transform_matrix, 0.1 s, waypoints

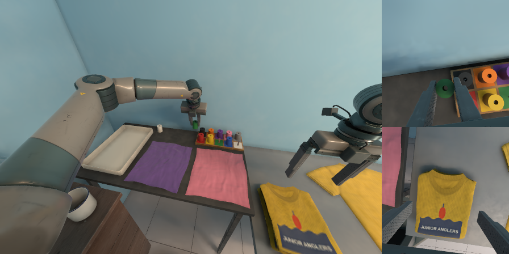R 457 -324 1009, 0 0 -100, 1 -100 0, 128. L 771 117 950, 37 0 -93, -1 -100 0, 32. Base. Head 11 36. Camera 142 17 1382, 79 16 -58, 20 -98 0
right matrix: 1.000 0.009 0.000 0.457 0.009 -1.000 0.003 -0.324 0.000 -0.003 -1.000 1.009; gripper: 0.128
left matrix: 0.927 -0.012 0.374 0.771 -0.011 -1.000 -0.003 0.117 0.374 -0.001 -0.927 0.950; gripper: 0.032
base: 0.000 0.000 0.000
head: 0.200 0.621

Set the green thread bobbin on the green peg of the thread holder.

right matrix: 1.000 0.000 -0.001 0.457 0.000 -1.000 -0.001 -0.324 -0.001 0.001 -1.000 1.008
left matrix: 0.928 -0.013 0.372 0.752 -0.011 -1.000 -0.007 0.055 0.372 0.002 -0.928 0.957; gripper: 0.027
base: -0.001 0.000 0.001
head: 0.207 0.620
